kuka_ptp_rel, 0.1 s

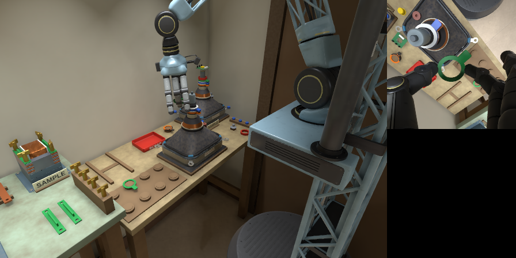R joints 13 23 55 119 -24 57 -85, 491 258 291, -8 -9 -99, -76 65 0, 46, tips 0 -36 175, 30 95 177, 0 33 178, -30 99 175. Torso joints 478. Camera -208 834 646, 64 -60 -48, -69 -73 -1

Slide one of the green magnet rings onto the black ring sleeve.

PTP_REL {A1 2.83, A2 -1.75, A3 0.63, A4 0.31, A5 1.38, A6 0.58, A7 -3.02}
GRIP(31.3)
